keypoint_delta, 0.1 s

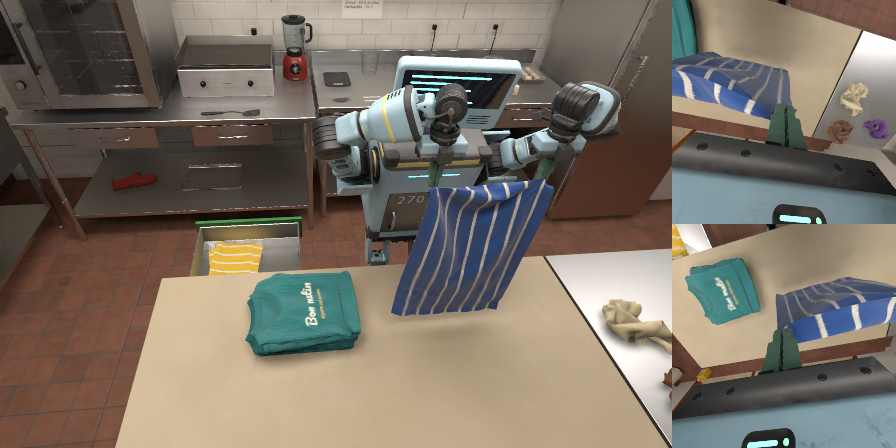R 264 605 849, -1 100 -1, 99 1 11, 2. L 555 605 877, 0 100 1, 99 0 11, 2. Base. Camera 2004, 2 67 75, 100 -3 0

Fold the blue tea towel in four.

R499478506504500501495500500 L499478507496499499505500500 B500500500
